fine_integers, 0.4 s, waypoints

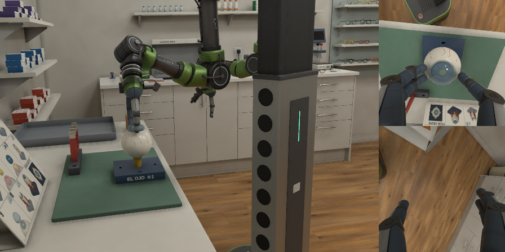R 538 -222 59, 42 0 -91, 91 0 42, 126, tips 0 -75 146, 12 74 147, -12 74 147. L 65 543 176, 0 0 -100, -86 51 0, 59, tips 0 40 146, 12 -37 147, -12 -36 147. Base. Camera -913 1221 448, 71 -66 -23, -68 -73 -2
53830,-22175,5931,19827,19819,4382,12610,0,-7486,14559,1152,7368,14672,-1152,7368,14672,6534,54329,17551,-15625,27252,-31,5916,0,3976,14563,1152,-3659,14673,-1152,-3641,14668,0,0,0

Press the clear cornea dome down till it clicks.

53831,-22164,5929,19823,19817,4379,12610,0,-7483,14560,1151,7361,14675,-1152,7361,14675,6323,54442,18755,-15625,27251,-27,4165,0,2721,14566,1152,-2623,14671,-1151,-2605,14666,12,-1,-1
